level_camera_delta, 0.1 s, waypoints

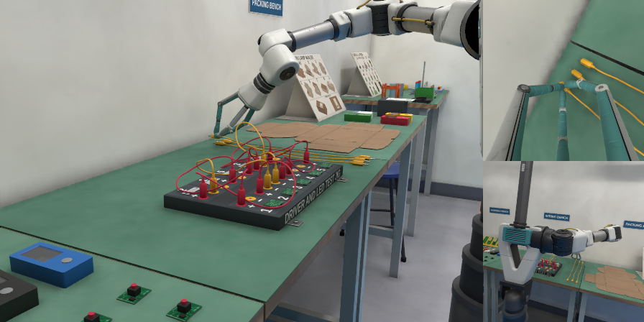R -69 257 1341, -61 72 33, 63 70 -34, 2, tips 0 -4 197, 9 3 198, -9 3 198. Base. Camera 1102, 0 25 97, 100 -1 0

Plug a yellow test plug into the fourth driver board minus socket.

R500499501499498500498t500503498i489496495m512496496 B500500500
